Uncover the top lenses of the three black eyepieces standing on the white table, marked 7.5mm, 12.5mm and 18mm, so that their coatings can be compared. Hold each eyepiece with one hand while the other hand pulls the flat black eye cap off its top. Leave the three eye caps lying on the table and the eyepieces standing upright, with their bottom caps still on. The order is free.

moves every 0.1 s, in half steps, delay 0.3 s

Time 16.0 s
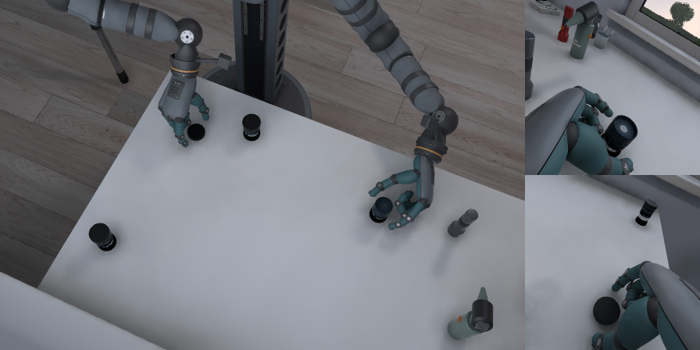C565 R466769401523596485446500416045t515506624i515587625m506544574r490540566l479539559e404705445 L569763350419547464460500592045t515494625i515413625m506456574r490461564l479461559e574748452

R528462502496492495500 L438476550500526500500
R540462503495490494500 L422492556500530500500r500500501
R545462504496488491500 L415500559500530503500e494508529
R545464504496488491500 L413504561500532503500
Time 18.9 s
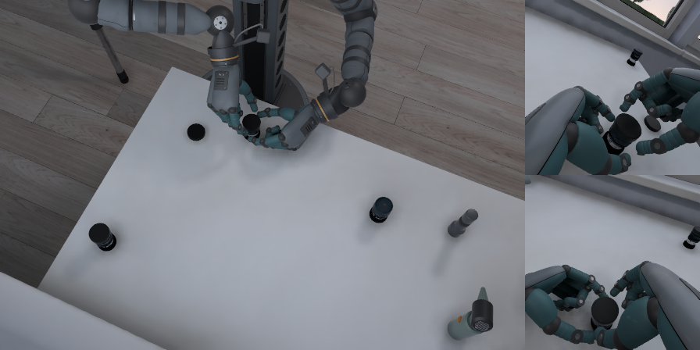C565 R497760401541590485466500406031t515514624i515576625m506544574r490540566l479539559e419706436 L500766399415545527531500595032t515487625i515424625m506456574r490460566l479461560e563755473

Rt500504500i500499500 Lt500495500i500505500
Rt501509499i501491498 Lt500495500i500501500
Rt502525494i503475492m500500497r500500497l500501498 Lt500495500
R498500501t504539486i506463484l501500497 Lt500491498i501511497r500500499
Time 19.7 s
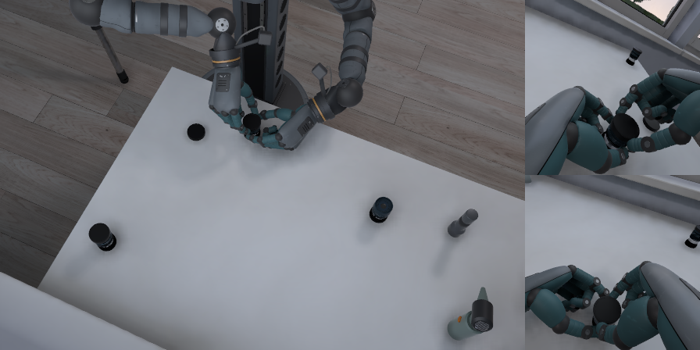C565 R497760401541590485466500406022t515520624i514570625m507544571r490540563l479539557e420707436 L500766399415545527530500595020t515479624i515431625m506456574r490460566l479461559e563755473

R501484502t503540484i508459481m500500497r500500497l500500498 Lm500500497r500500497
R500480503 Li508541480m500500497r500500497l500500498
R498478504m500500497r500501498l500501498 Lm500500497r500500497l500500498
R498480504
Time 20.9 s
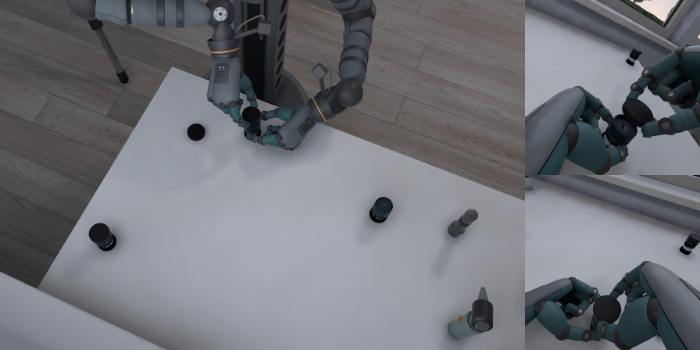C565 R497752401541590485466500406021t515521624i514571625m507545563r490542556l478542551e419702436 L500766399415545527530500595019t516477624i515431625m507455563r490459557l478459551e563755473

R484496492502504506500t502532489i506466487 Lt500492498i501509498r500501500
R467492482504506512500t501528491i505469489 Lt501500500i500499500
R448486469507510517500t501526493i505472491 Lt500501500i500498500
R436488460508512521500t501525493i504474492 Lt500501500i500498500
R440508462508510521500t502523494i504475493 Lt500501500i500498500
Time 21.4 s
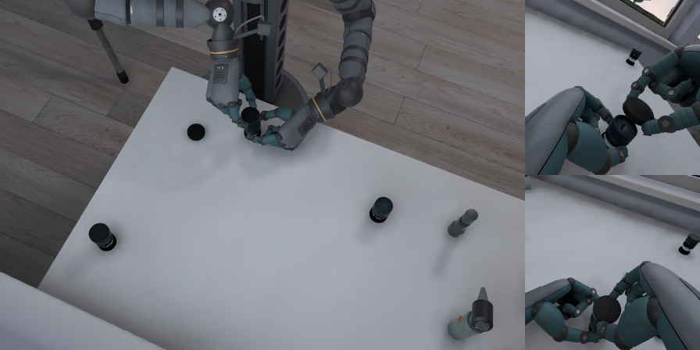C565 R494752399538591485464500407022t515521624i514570625m507545563r490543556l478542551e418700436 L500766399415545527530500595021t515479624i514431625m507455562r490459556l478459551e563755473

R453530470507508517500i503476493 Lt500505500i500494500m500501502r500500502l500501501
R474548484504506509500t503522495i504477493 Lt500510500i500489500m500501506r500502503l500501504
R489562495t503521495 Lt500513500i500486500r500501505l500501503
R497562500i503478493 Lt500509500i501490500m500500506l501502503
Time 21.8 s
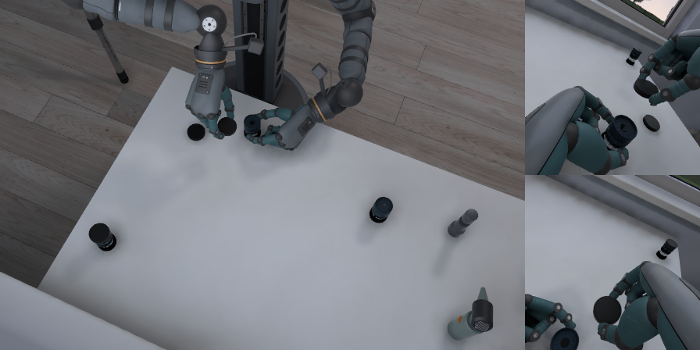C565 R481752391523597489457500409022t513520624i514570625m507545563r490543556l478542551e417696437 L500766400415545527530500595025t515481624i514428625m507455563r490459557l478459551e563755473

R501556502 Lm500500506r500500503l501501504
R501542502 Lt500501500r500500502l501501504
R500528503t503521495i502479494 Lr500500502l500500503
Lm500500501r500500502
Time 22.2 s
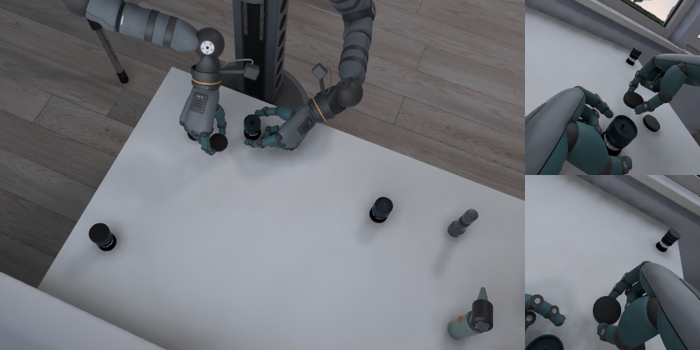C565 R479765389520597490456500410023t514520624i516570625m507545563r490543556l478542551e418703437 L500766399415545527530500595044t515493624i515413625m507456570r490460562l478461556e563755473

R500502503
Lr500499502
hold
Rt501515497i502485496
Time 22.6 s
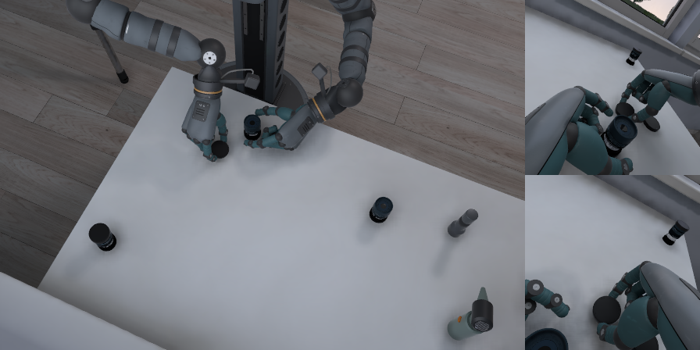C565 R479771389520597490456500410023t515520624i515570625m507545563r490543556l478542551e418705437 L500766400415545527530500595044t515494624i515413625m507457574r490461565l478461559e563755473

Rt500504499i500496499
Rt500499500i500501500
Rt500499500i500501500
Rt500498500i500501500
Rt500498500i500502500
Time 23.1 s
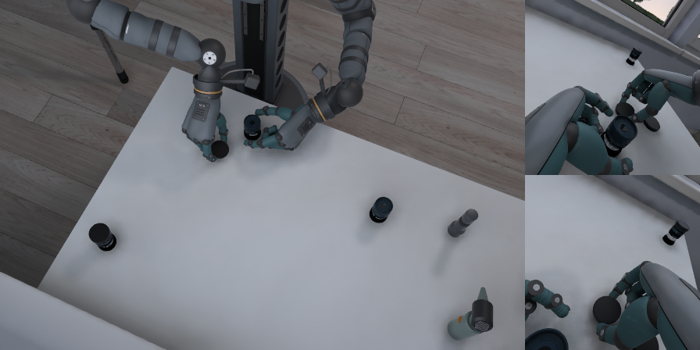C565 R479771389520597490456500410025t514518624i515572625m507545563r490543556l478542551e418705437 L500766399415545527530500595044t515494624i515413625m507457574r490460566l478461559e563755473

Rt500494500i500507500m500499502r500499502l500499501
Rt500490500i500512500m500499506r500499504l501498503
Rt500489500i500512500m500500507l501497504
Rt500494500m500500506r500499506l501499505
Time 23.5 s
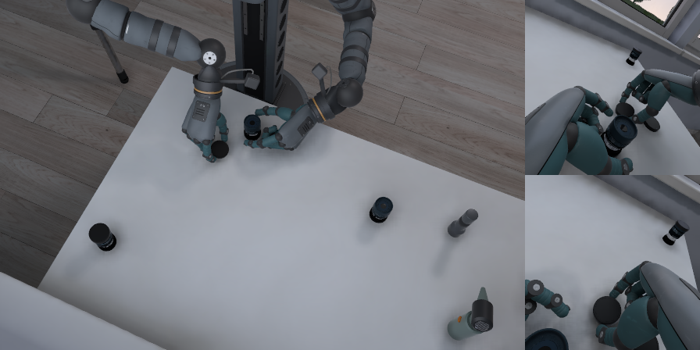C565 R479771389520597490456500410030t514515624i515575625m507544563r490542556l478542551e418705437 L500766399415545527530500595044t515494624i515413625m507457574r490460566l478461559e563755473

Rm500500506
Rt501500500r500499505l500500503
R500496503r500500502 L500496503
R497480502r500500502l500500502 L503482500
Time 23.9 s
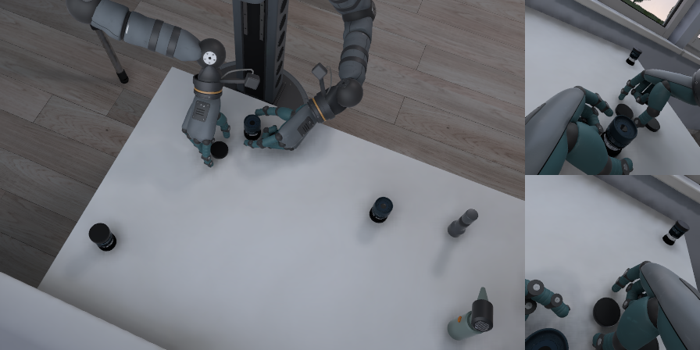C565 R479771389520597490456500410045t514506624i515587625m507544572r490541563l479539557e418705437 L500766399415545527530500595044t515494624i515413625m507457574r490460566l478461559e563755473

R493460500 L506466498500502500500
R480442497498502497500 L505444494
R463436487496506491500 L502432482498504497500
R442452471492510486500 L487436462496510491500
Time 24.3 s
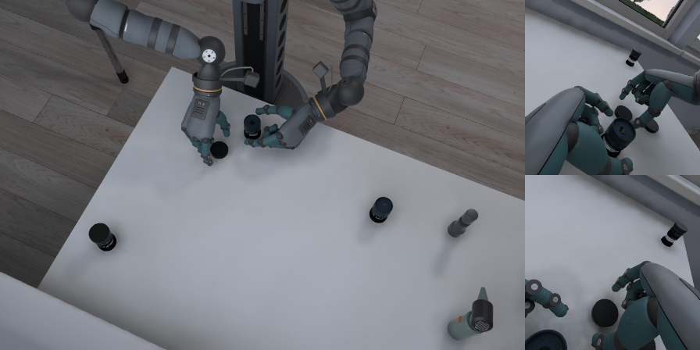C565 R479766389521597490456500410045t515506624i515587625m507544574r490540566l479539559e417703437 L501762399415545528531500595044t515494624i515413625m507457574r490460566l478461559e564755472

R424472456489514481500 L474448440494514485500
R414484449486516478500 L462464427493516483500
R412490450485516476500 L454474422492516481500
R413494452485514476500 L452478424490512480500e472470380
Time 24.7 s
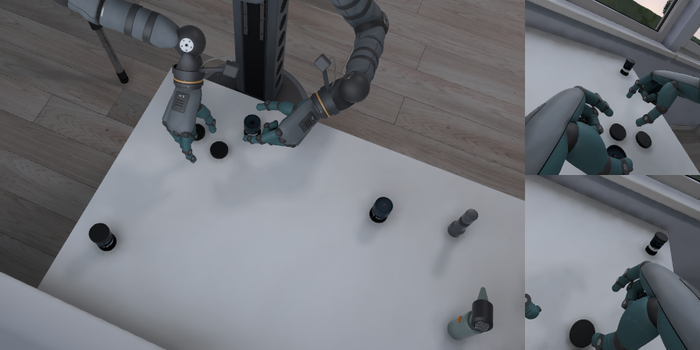C565 R469756384527595484451500413045t515506624i515587625m507544574r490540566l479539560e410698441 L499750393419550531536500593044t515494624i515413625m507457574r490460566l478461559e569753461

R414494453484514477500 L452480426490510480500
R413492452482516478500 L447480427489508481500
R413494452482516478500 L446480428489504481500
R412494453482516478500 L442480431489500481500
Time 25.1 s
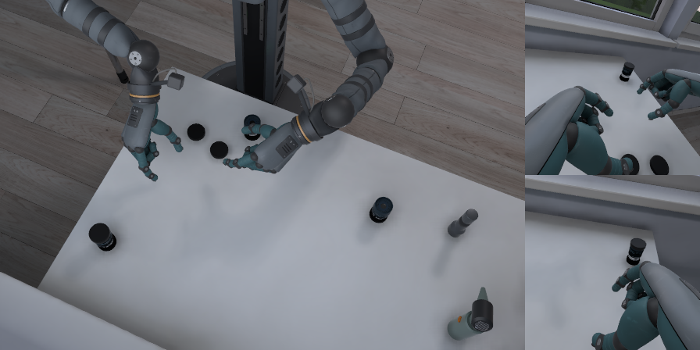C565 R448754370542585468440500420045t515506624i515587625m507544574r490540566l479539560e396703453 L488745373433564537547499588044t515494624i515413625m507457574r490460566l478461559e565745427

R413494455482516481500 L441480432487496482500
R414494456480514482500 L439480433487494482500
R420496457482514481500 L440482437490492483500
R431498459483514483500 L444490449491492484500
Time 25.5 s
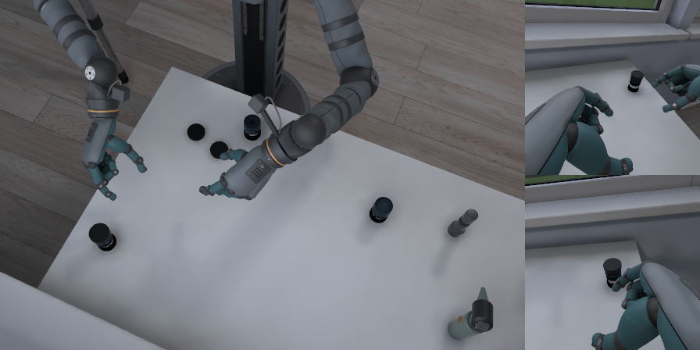C565 R429752359550572452431500428045t515506624i515587625m507544574r490540566l479539560e391707459 L477741357443576531548499588044t515494624i515413625m507457574r490460566l478461559e552737410

R450502462486510488500 L450502465493494487500
R481510470491506494500 L462514485495496494500
R502514476495504496500 L476522500
R509510489 L489516505
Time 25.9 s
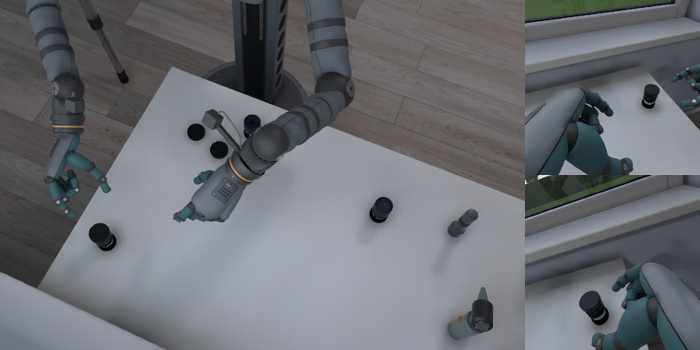C565 R413752349553559439425501434045t515506624i515587625m507544574r490540566l479539560e393712459 L465739345452584524543499590044t515494624i515413625m507457574r490460566l478461559e538729401

hold
hold
hold
hold
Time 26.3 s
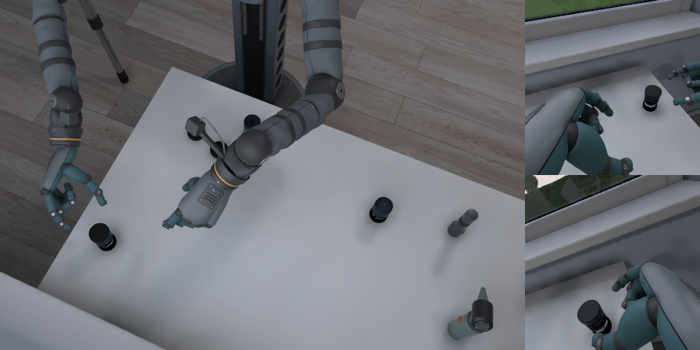C565 R414754345553557437424500435045t515506624i515587625m507544574r490540566l479539560e395714456 L462742344452585523542500591044t515494624i515413625m507457574r490460566l478461559e536730401

hold
R502500503
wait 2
R504500502t499501500
R509512496t499505500i500495500
R515524489t500505500
R520530483t500505500i500495500
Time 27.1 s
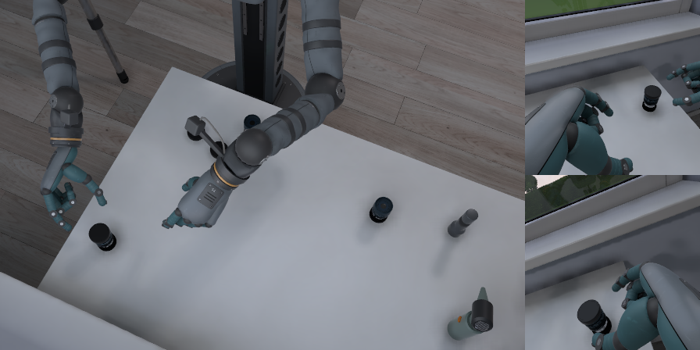C565 R414754345553557437423500436045t515506624i515587625m507544574r490540566l479539560e395714456 L462742344452585523543500591044t515494624i515413625m507457574r490460566l478461559e536730401

R519530482t500504500i500495500
R520526483t500504500i500495500
R518520484t500504500i500495500
R516514488t500504500i500495500
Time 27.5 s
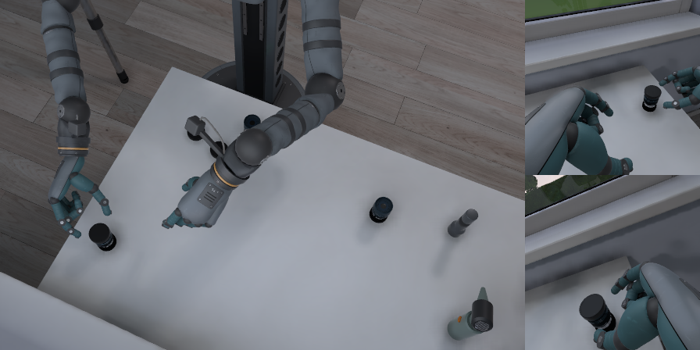C565 R417760341553557437424501436036t515511624i515582625m507544574r490540566l479539560e399717453 L462742344452585523542500591044t515494624i515413625m507457574r490460566l478461559e536730401

R510510493t500504500i500495500
R506504498t500504500i500495500
Rt500504500i500495500
R501498504t500504500i500494500
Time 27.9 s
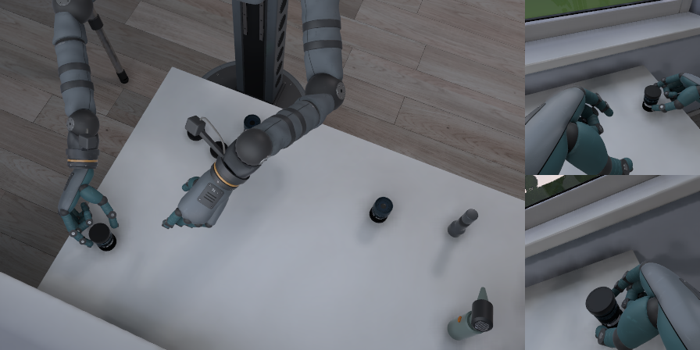C565 R420764337553557437423500436027t515517624i515574625m507544574r490540566l479539560e407720448 L462742344452585523543500591044t515494624i515413625m507457574r490460566l478461559e536730401

Rt500504500i500499500
Rt500501500i500498500
Rt501516497i502483496m500500499r500500498l500500499
R501496504t503531491i505468488m500500497r500500497l501500497
R505484506500498500500t504540484i507460481r500500497
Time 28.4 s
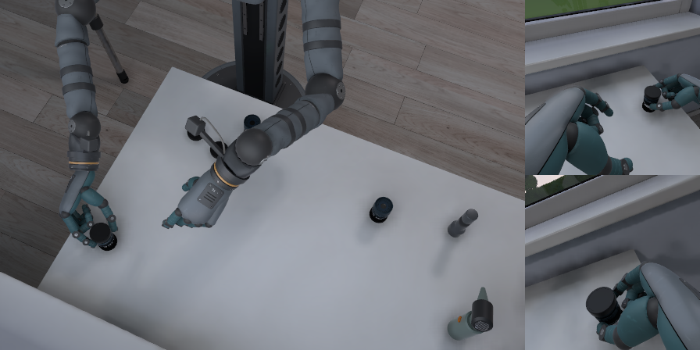C565 R421764337553557437423500436022t515520624i515571626m507544574r490540566l479539560e407720448 L462742344452585523543500591044t515494624i515413625m507457574r490460566l478461559e536730401

R511472512500494500500m500500497r500500497l501501497
R534474520498488501500t505542483i508460481m500500497r500500497
R560484525500480500500i507460480m500500497r500500497l500500498
R580492529500472500500i507459480m500500497r500500497l500500498
R588494530500468500500
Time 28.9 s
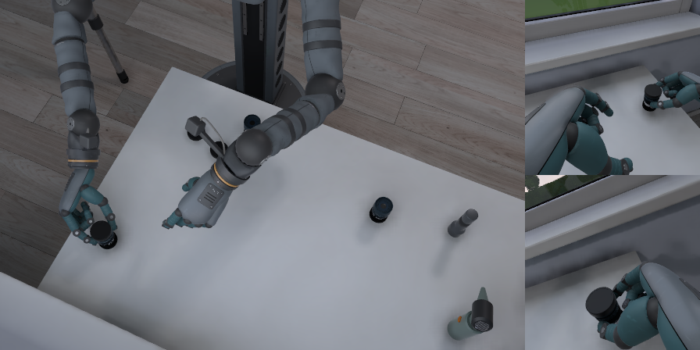C565 R423761338555557439426500433018t514523624i516568625m507544570r490540562l479540556e404718449 L462742344452585523543500591044t515494624i515413625m507457574r490460566l478461559e536730401

R588496533500468500500m500500497r500501497l500501498
R583494529500470500500
R565498525500476500500m500500497l500501498
R545498517499484498500m500501498r499501499
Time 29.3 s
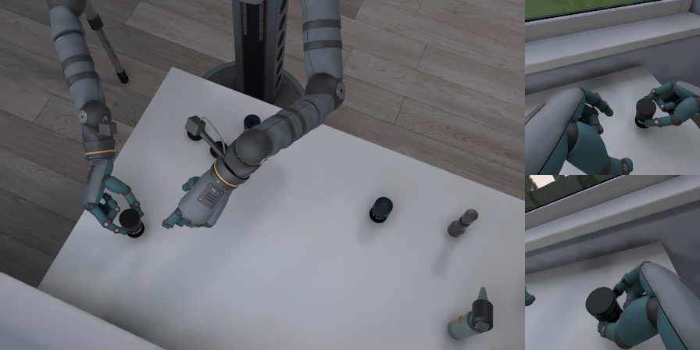C565 R441759344566557452441500419018t514523624i515568625m507544567r490540559l479540554e403715449 L462742344452585523543500591044t515494624i515413625m507457574r490460566l478461559e536730401

R523498511
R507496507500498500500
Rr500501499
hold
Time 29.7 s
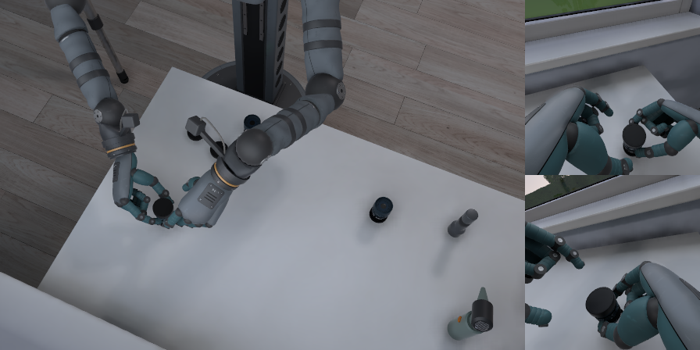C565 R453759348573557462454500411019t514523624i515568625m507545563r490541557l478541551e404713447 L462742344452585523542500591044t515494624i515413625m507457574r490460566l478461559e536730401

hold
hold
L494510505t500495500i500505500
L487522509
L485528511t500495500i500505500
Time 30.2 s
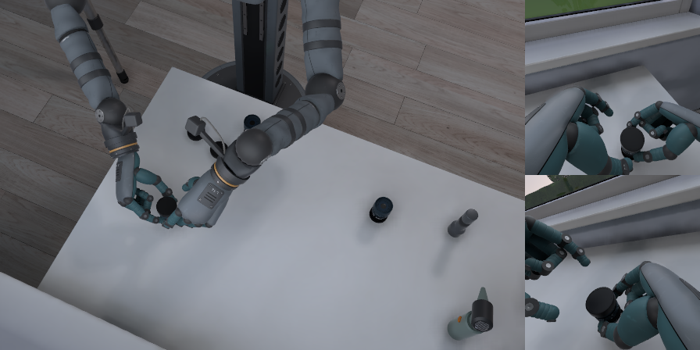C565 R454759348573557463455500411019t514523624i515568625m507545563r490542556l478541551e404713447 L462742344452585523543500591044t515494624i515413625m507457574r490460566l478461559e536730401

R501500504 L485526511t500496500i500505500
Rt506541482 L485524511t500496500i500505500
L487522509t500496500i500505500
L489516508t500496500i500505500
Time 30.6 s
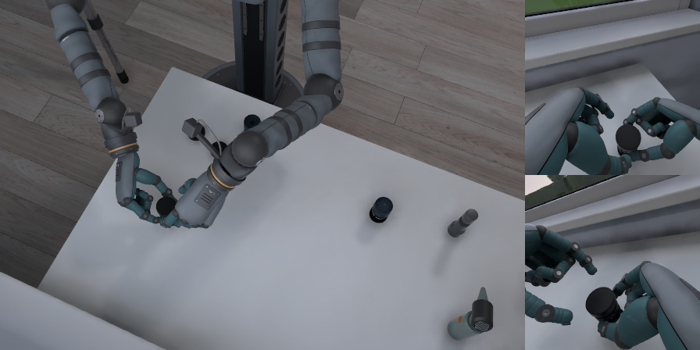C565 R453759348573557463455500411019t514523624i515568625m507545563r490542556l478541551e404713447 L460746345452585523543500590037t515489624i515418625m507457574r490460566l478461559e535733402

L492512506t500496500i500505500
L496506505t500496500i500505500
Lt500496500i499500500
Lt500496500i500499500
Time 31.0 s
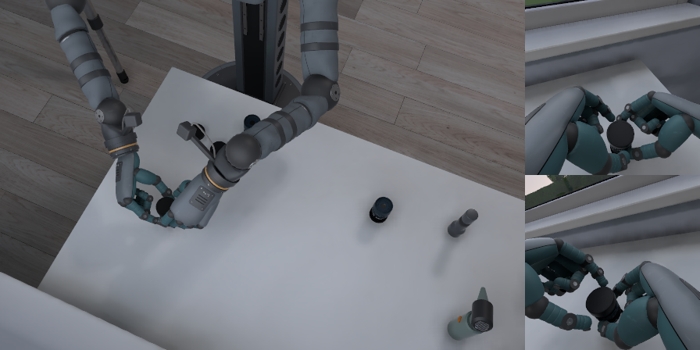C565 R453759348573557463455500411019t514523624i515569625m507545563r490542556l478541551e404713447 L457752347452585523543500590028t515484624i515425625m507457574r490460566l478461559e533735404

Lt500496500
Lt501500500i500502500
Lt501486497i502518496m500500499r500500498l501500499
Lt502470491i504533490m500500497r500500497l501500497
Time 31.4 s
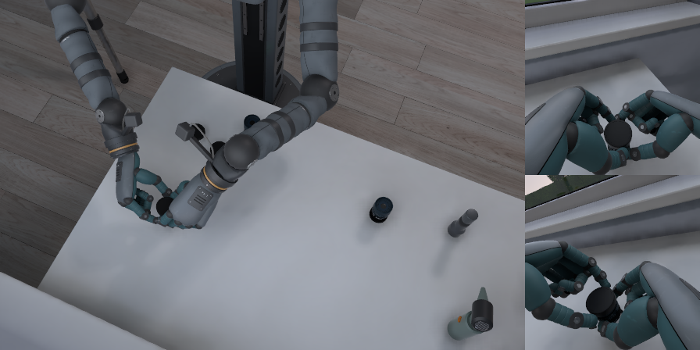C565 R454759348573557463455500411019t514523624i515569625m507545563r490542556l478541551e404713447 L456752347452585523543500591024t515480624i515425626m507457574r490460566l478461559e533735404

L500496503t504460484i506540483r500500497
L500492503m500500497r500500497l501499497
Rt507541483 L500488503t505459484i507540483m500500497r500500497
L500484503t505460484m500500497r500500497l501499498
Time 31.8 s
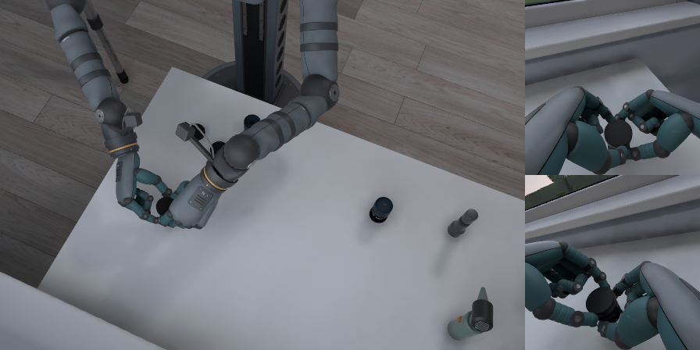C565 R454759348573557463455500411019t514523624i515569625m507545563r490542556l478541551e404713447 L456752347452585523542500591021t515478624i515428625m507456571r490460563l479461557e533735404

L500480503i506541482m500500497r500500497l500500498
L500476503
L500472503m500500497r500499497l500500498
L501480502
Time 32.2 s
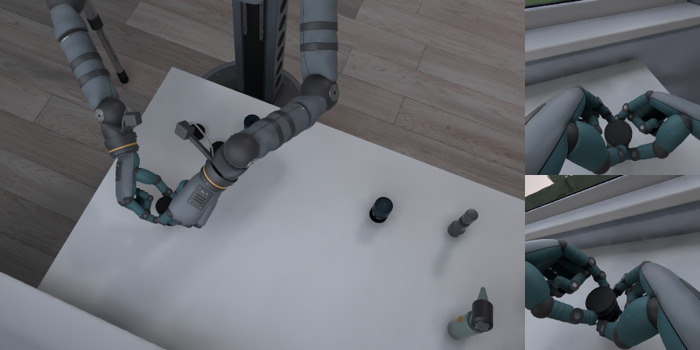C565 R454758348573557463455500411019t517523624i516568625m507545563r490542556l478541551e404712447 L456750347452585523542499591020t514477624i515428625m507456568r490460560l479460554e533734404

L501484502
L500486503m500499498r500499499l500499499
L501490504
Rt503541483
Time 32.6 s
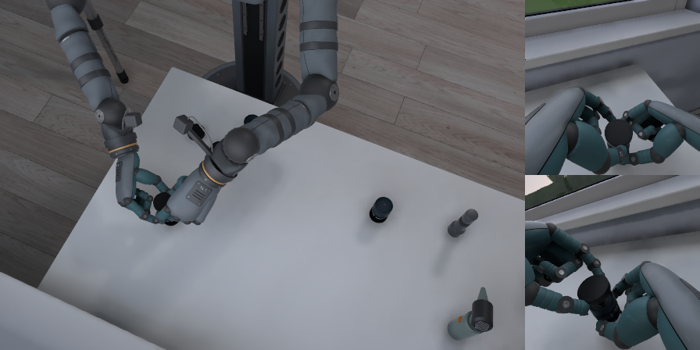C565 R453759348573557463455500411019t517523624i515568625m507545563r490542556l478541551e404713447 L456745347452585523543500591020t514477624i516428625m507456565r490459557l479460552e533732402

Lt506460483r499499499l500499499
hold
hold
R501498504
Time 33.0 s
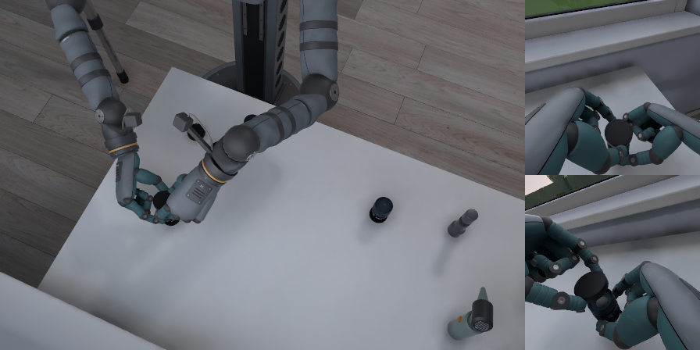C565 R454759348573557463455500411019t516523624i515568625m507545563r490542556l478541551e404713447 L456744347452585523542500591020t514477624i516428625m507455563r490458556l478459551e533732402

R494498502500502500500t503535487i506464485 L507502500498498497500t505466487i504536486r500499500
R479498498500506500500t502531489i505468487r500501499 L522508496497498492500t505470490i504532489
R457500492500512500500t502528491i505471490 L543516491493498487500t504473492i502529491
R438502486500518500500t502526492i504473491e498498501 L562522487492496481500t504475492i499527491
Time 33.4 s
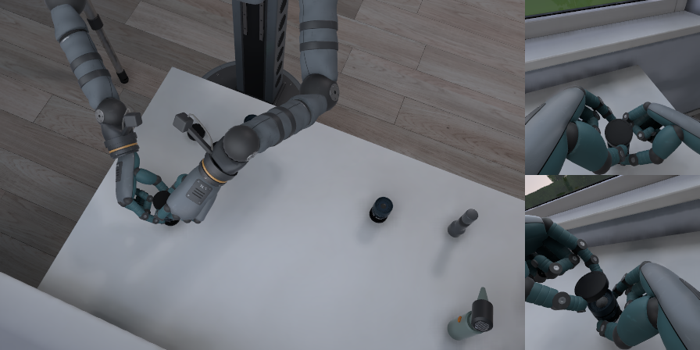C565 R453759348573557463455500411019t516523624i515568625m507545563r490542556l478541551e404713447 L457744347452585522542500591020t515477624i516428625m507455563r490458556l478458551e533732402

R424500481500524500500t502524493i500474491 L573532484492494479500t504477493i498526492
R416500477500526500500t505523494i498475491 L571540486492496479500t503477494i501524493
R418502478499524498500t505522494i501476492 L558548488493496483500t502478494i503523494
R424500481497522500500i503477493 L539556492495498489500t501479494i504522494
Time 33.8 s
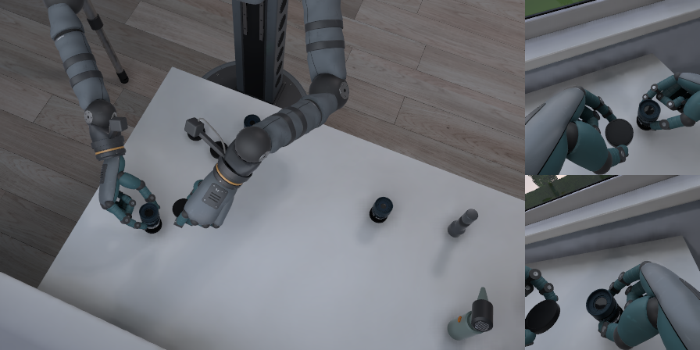C565 R442759344569557455445500416019t513523624i519569626m507545563r490543556l478541551e403713448 L468749344462591517540500592021t517477624i516428625m507455563r490457556l478458551e538732403

R441504483498518501500t503522494 L519558496
R465512489500512500500t502522494i504478493 L507558500499500498500t500480495
R482516496500508500500 L501550502
R497520502t501521494 L501536502t499480495i502521494
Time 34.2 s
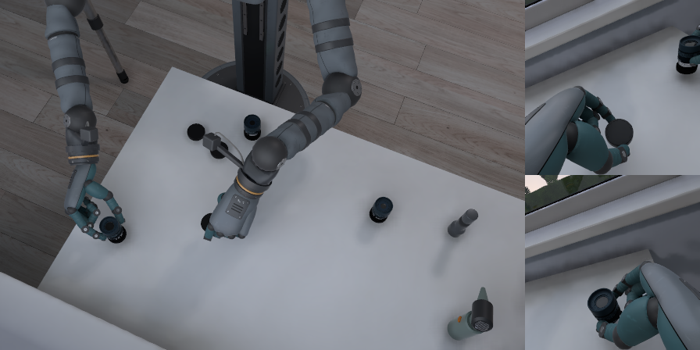C565 R423760338559557443430500428020t516522624i515569626m507545563r490543556l478541551e404714447 L480762340471595512538500593021t518478624i515428625m507455563r490457556l478458551e545735406

R502516506 L500518503
R502506506t501521495 Li503521495
Li503520495
hold
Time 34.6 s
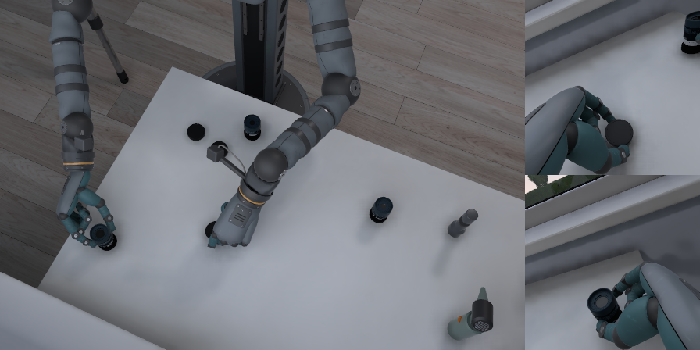C565 R420764337557557441428500431020t516522624i515569626m507545563r490543556l478541551e407716446 L480770340471595511538500593022t517479624i514428625m507455563r490457556l478458551e545738408

hold
hold
hold
R503498508
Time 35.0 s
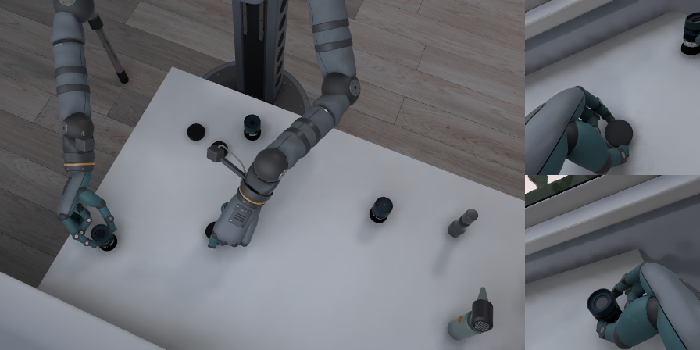C565 R420764337557557441428500431020t516522624i515568626m507545563r490543556l478541551e407716446 L480770340471595511538500593022t517478624i514428625m507455563r490457556l478458551e545738408

hold
hold
Lt499480495
hold
Rt501516496i502484496 Lt499485497i503516497
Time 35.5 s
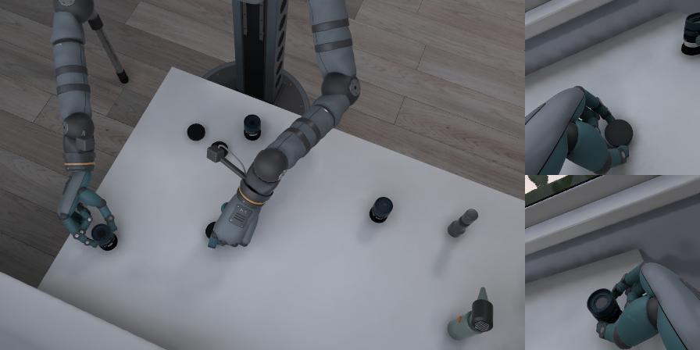C565 R421764337557557441428500431020t516522624i515568626m507545563r490543556l478541551e407717446 L480770340471595511538500593022t517478624i514428625m507455563r490457556l478458551e545738408

Rt500506499i500495499 Lt500495499i501505499
Rt500499500i500501500 Lt501500500i500499500
Rt500499500i500501500 Lt500501500
Rt500498500i500501500 Lt500502500i499499500
Rt500498500i500502500 Lt500502500i500498500
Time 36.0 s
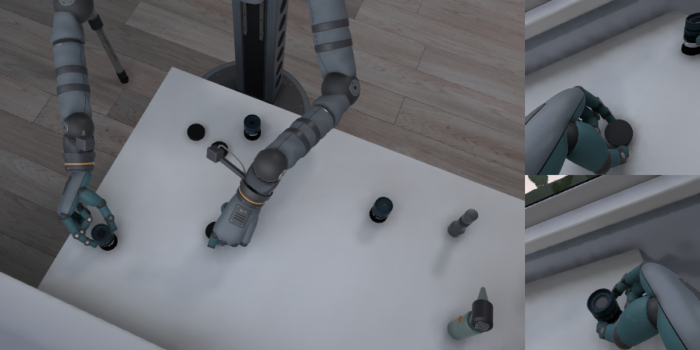C565 R421764337557557441428500431021t515521624i515569626m507545563r490543556l478541551e407717446 L480770340471595511538500593023t516479624i515427625m507455563r490457556l478458551e545738408

Rt500495500i500506500m500500502r500499501l500499501 Lt500506500i500494500m500500502r500501501l500501501
Rt500491500i500511500m500499505r500499502l501498503 Lt499512500i500487500m500501506r500500503
Rt500488500i500514500m500500506r500498506l501498505 Lt499516500i501483500m500502507r500501504l500501504
Rt500492500m499500506r500499504l500500504 Lt498514499i501485499m500501507r500501503l501503505
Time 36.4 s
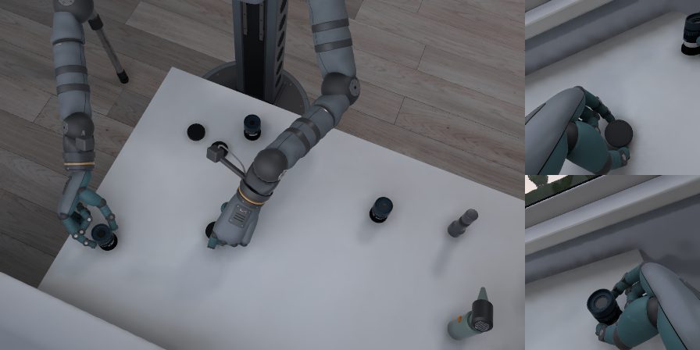C565 R421764337557557441428500431027t515517624i515573626m507545564r490543556l478541551e407717446 L480770340471595511538500593027t517482624i514425625m507455564r490457556l478458551e545738408

Rm499500505r500497504l500500503 Lt498510499i501493499m499500505r500503504l501501506
Rm500499504r500498503 L500500503i500502500r500502504
Rm500499503r500499503l500500502 Li500505501r500502503l500499503
Lt499500500i500505501m500500501r500500502l500500502
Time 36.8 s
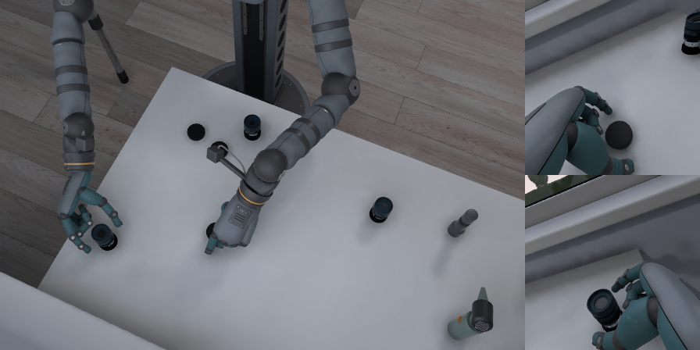C565 R421764337557557441428500431044t515507625i515586626m506544570r490541561l478540556e407717446 L480771340472595512538500593050t516497624i515407625m507457572r490458560l478461555e545738408

Rr500501502l500500502 Lt500498501i500505501r500499502
Lt501487501i501512500m500500499r500499500l501500499
Lt501479500i501518499m500500497r500500497l501500497
Rr500500501 Lt501476499i501520498r500500497
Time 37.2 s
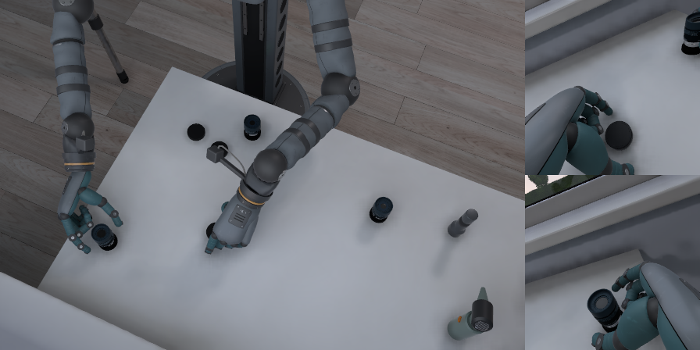C565 R421764337557557441428500431044t515506625i515587626m506543574r490539565l478540558e407717446 L480771340471595511538500593051t514500624i515411626m506457574r490460565l478461560e545738408

R502498506 L501500502t499502500i499491500m500500502r500500502l500500501
R500486507 L501488502t499512500i499483501r500500502
R495474511 L503470500t498515500i499484500r500500502
R492456516 L503446500t500506500i500495500r500500502
